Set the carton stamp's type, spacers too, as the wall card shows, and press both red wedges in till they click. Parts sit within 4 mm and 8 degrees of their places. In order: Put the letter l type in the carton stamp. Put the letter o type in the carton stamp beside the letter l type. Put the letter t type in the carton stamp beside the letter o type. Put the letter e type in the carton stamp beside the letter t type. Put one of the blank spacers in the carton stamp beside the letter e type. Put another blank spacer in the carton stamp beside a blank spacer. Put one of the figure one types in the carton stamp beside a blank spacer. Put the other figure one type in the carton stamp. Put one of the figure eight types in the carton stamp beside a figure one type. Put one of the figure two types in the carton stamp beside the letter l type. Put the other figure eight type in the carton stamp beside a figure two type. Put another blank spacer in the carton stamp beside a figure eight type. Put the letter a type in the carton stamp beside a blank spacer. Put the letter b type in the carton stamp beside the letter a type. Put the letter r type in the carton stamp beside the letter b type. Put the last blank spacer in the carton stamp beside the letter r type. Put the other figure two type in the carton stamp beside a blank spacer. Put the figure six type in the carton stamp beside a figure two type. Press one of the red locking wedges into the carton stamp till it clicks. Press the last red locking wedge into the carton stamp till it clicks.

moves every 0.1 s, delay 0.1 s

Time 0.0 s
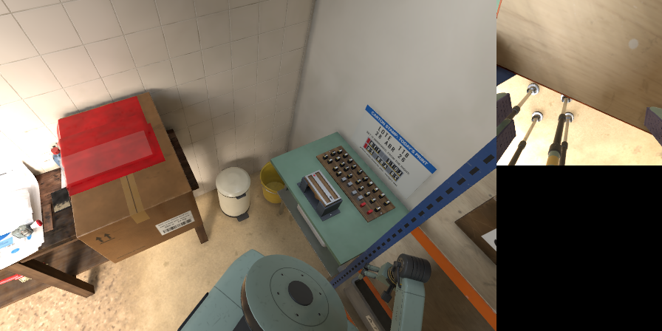C555 R620763301500600500579500439120e591741224

hold
B496501500
B487505500
B474510500
B461516500
B450520500
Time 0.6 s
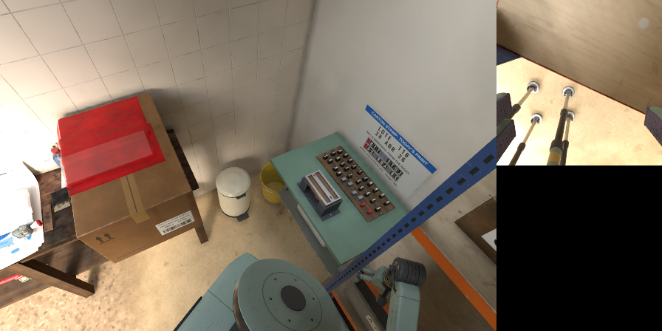C555 R615764298500600500579500439120e587740221

B444522500
B443522501
B442522501
B447521500
B454518500
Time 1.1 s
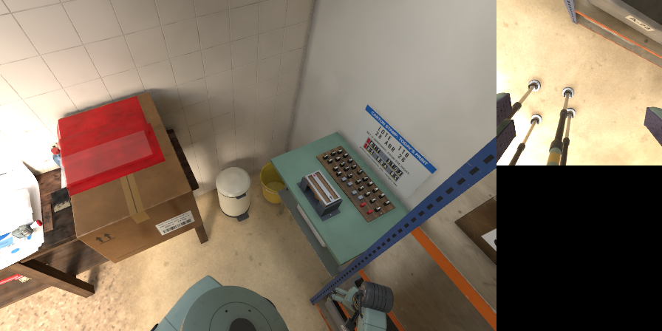C555 R585763281500600500579500439120e560741206

B464514500
B476509500
B489505500
hold
hold
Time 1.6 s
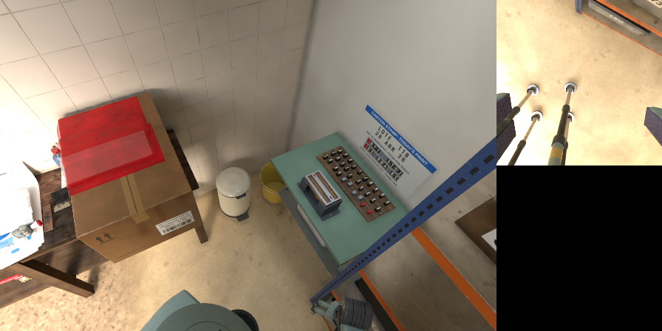C555 R572763273500600500579500439120e544741196

hold
hold
hold
hold
R500499500
R500493500e500493500
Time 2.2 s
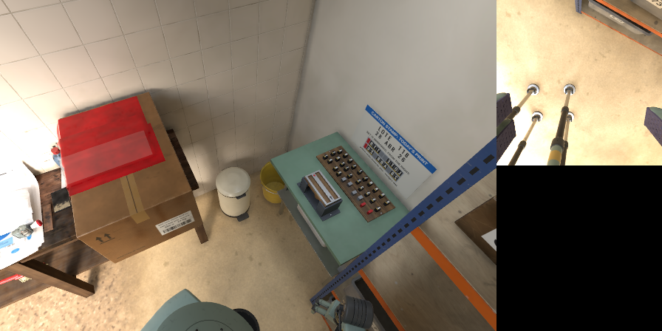C555 R573763273500600500579500439120e544741197

R500485500e500485500
R500478500e500479500
R500474500e500477501
R500476500e500478501
R500479500e500480500
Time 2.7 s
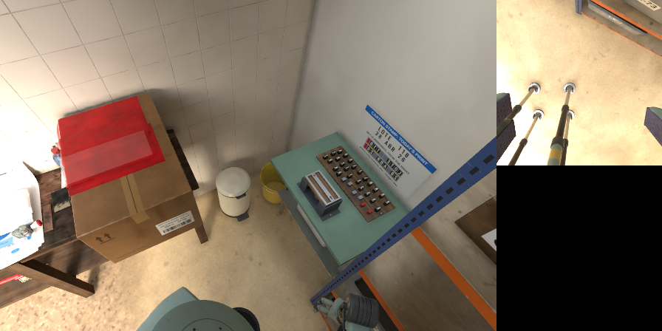C555 R573753273500600500579500439120e544732197

R500482500e500481500
R500483500e500481499
R500488500e500484498
hold
hold
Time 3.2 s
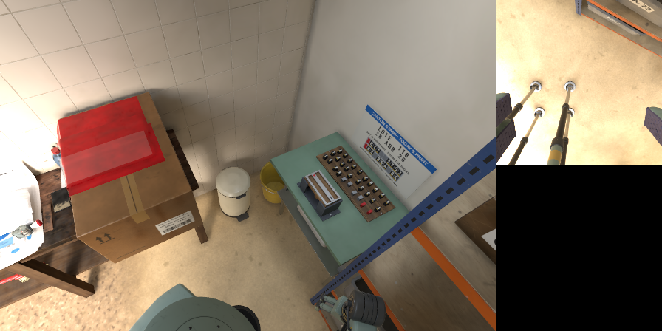C555 R573745273500600500579500439120e544722197

hold
hold
hold
R499500513501500500500
R498500528502501500500
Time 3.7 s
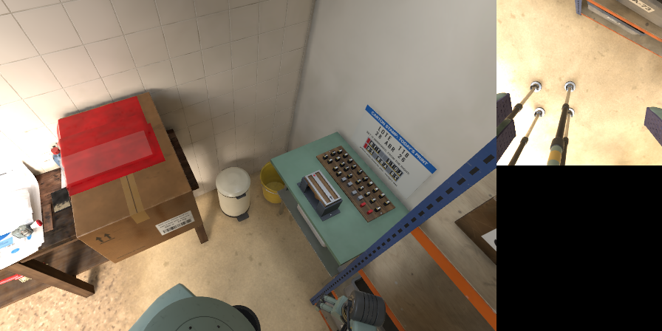C555 R573745274500600500579500439120e544722196

R497500545503501500500
R497500556504502501500
R496500563506502501500e535496539
R495500566509502501500e534500540
R495500565511503500500
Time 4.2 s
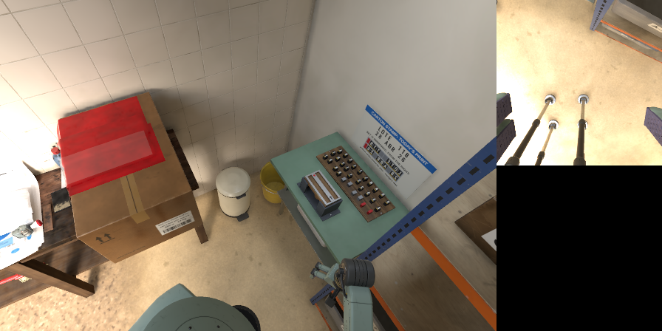C555 R571745301499600507577505437120e557717211

R496499565512503500500
R496499566513503500500e526508538
R496500564514504500500e525514538
R496500566514504501500e520509537
R496499566514504500500
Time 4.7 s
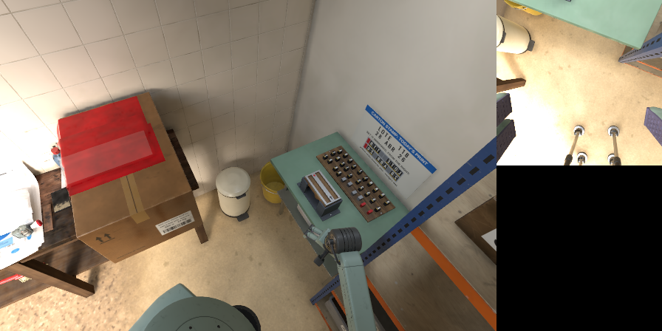C555 R569745335499596528573519434120e570718231

R496499566514503499500e517511540
R496499565514503499500e517517542
R497500566514504500500e513513542
R497499566514504499500e507505539
R496499564514504499500
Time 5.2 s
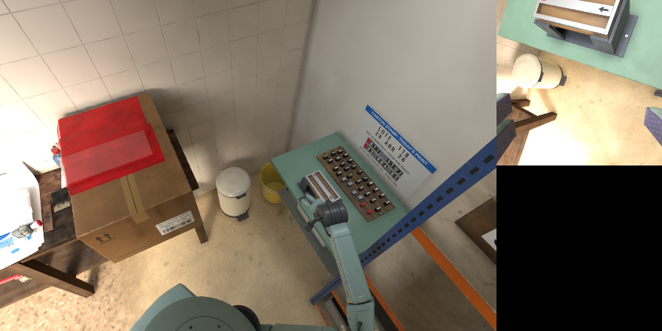C555 R567745369502587548569534436120e578722254

R496499565514504499500
R497499565514504498500
R497499565514503498500
R497499565514503498500
R497499564513504498500
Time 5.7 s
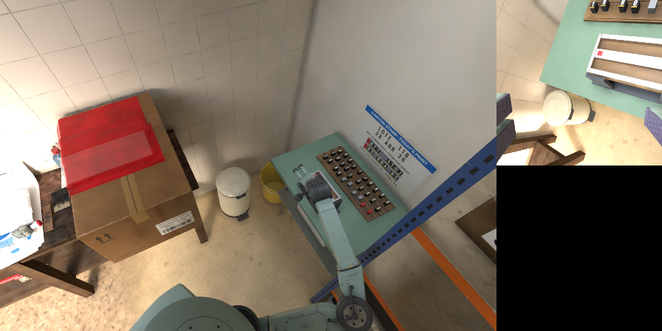C555 R564744404507574567566547441120e578723276

R497499564513504498500
R497499564514504498500
R497500563514504497500
R497499565514504497500
R497499565513504497500
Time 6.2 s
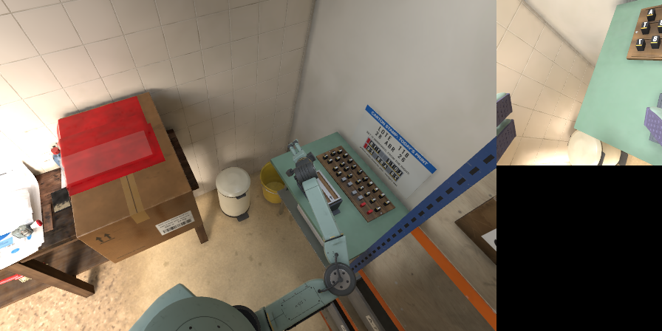C555 R563744435513559580563557447120e573727299

R497499565513504497500
R497499564513504497500
R497500564513504497500
R497504561512504497500
R497509558510503497500
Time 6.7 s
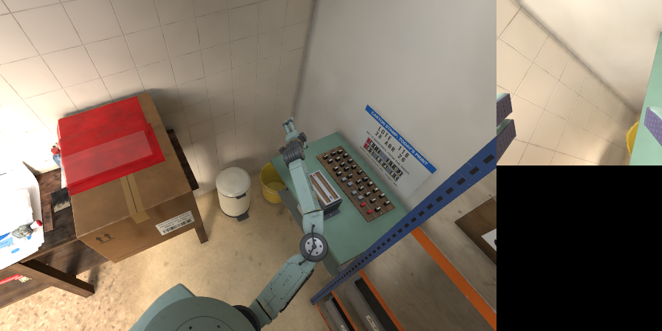C555 R560743472522538590563565457120e558734326

R498521548508502497500
R499533538507502497500
R501537523505502498500
R501531510503502499500
R502519503502501499500
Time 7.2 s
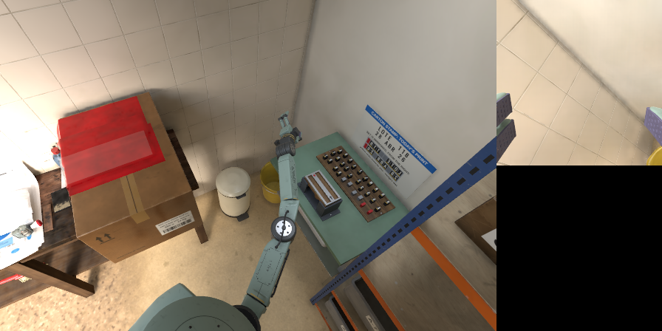C555 R559755492525528593564567463120e535746345

hold
hold
hold
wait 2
R502501500
hold
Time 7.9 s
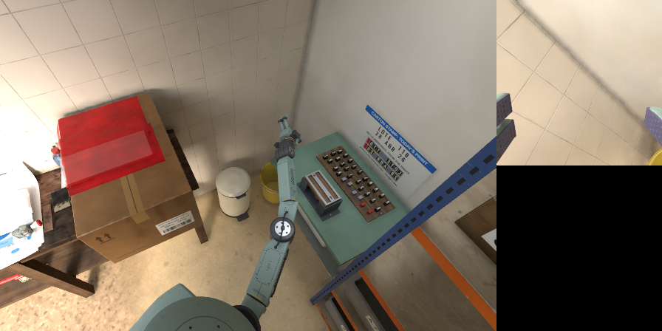C555 R559760492526526593564567463120e534749346

hold
hold
hold
R497497501501500502500
R491491503503499506500
R483484505506498511500
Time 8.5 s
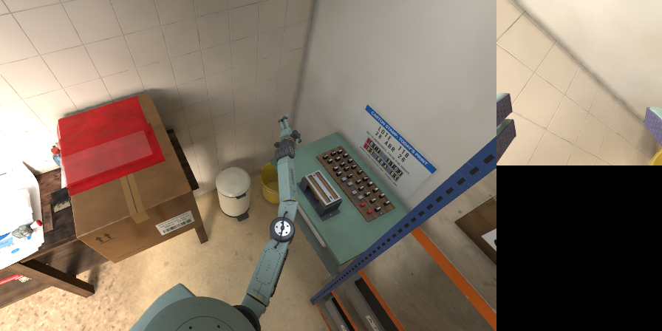C555 R559760493526526593563568463120e534749346

R476476507509497515500
R468467509511495521500
R463458508513494526500
R458447507515493531500
R456437504517491535500
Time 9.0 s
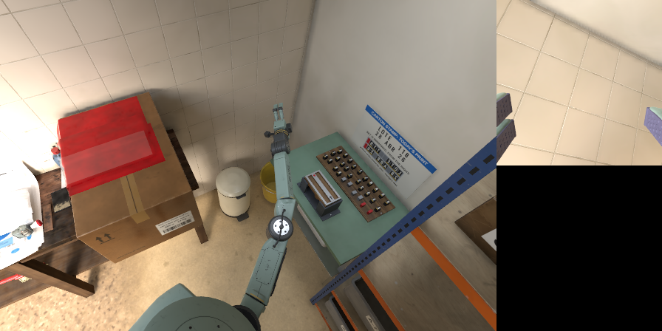C555 R543742497510514599533593484120e531746347

R457428500519490539500
R459420495520488544500
R462410489521485549500
R469403481522483553500
R480401474522482555500
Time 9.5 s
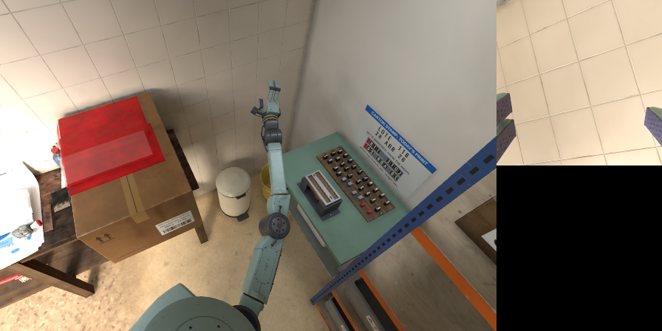C555 R521700494491478597455588516120e526741348

R492401467522480558500
R505405461522478559500
R519413456523476561500
R532420453524473564500
R544436454524472564500
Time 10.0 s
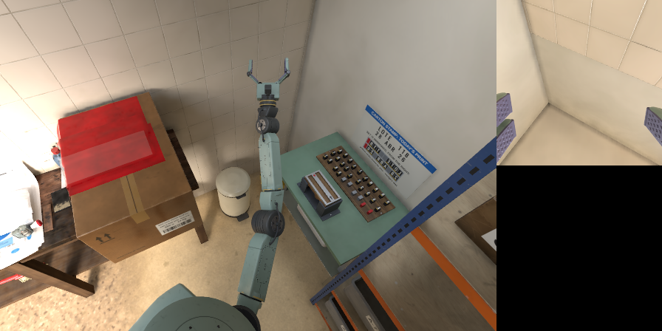C555 R523650475505437578400492500120e520734349

R552453458524472564500
R557470463524472565500e486493501
R557488471523472563500
R556505480523473563500
R550518488521474561500
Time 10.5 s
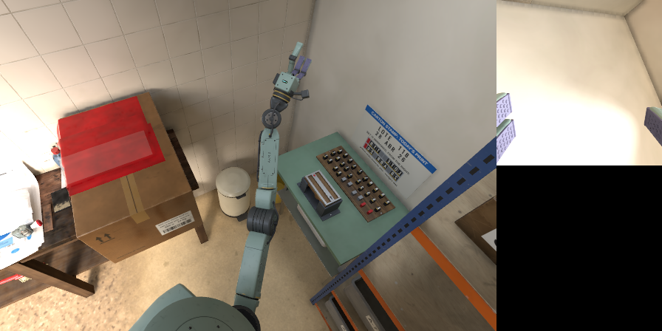C555 R551632457546438563477423441120e515729349

R541529496520475561500
R531536503519476559500
R519541509517478557500
R508543512514480553500
R499542514511481551500
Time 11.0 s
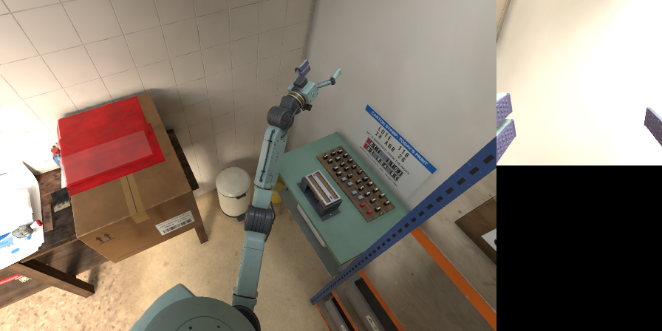C555 R568650457563478575571478433120e510725349

R491538515509483545500
R485535515508485542500
R481532514506487538500
R480525512504488532500
R481520509503489527500
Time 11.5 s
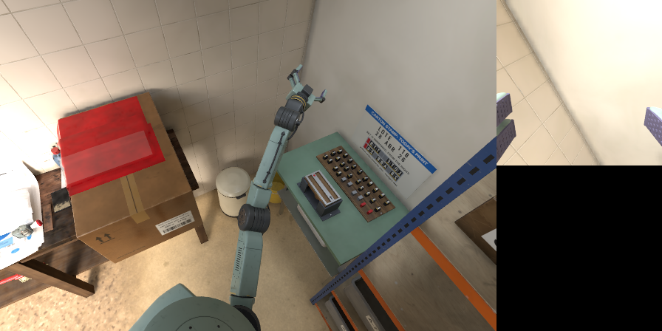C555 R561668465544508590577549458120e507724349

R483515507501492521500
R486511505501494517500
R490507503501495512500
R495505502500497506500
hold
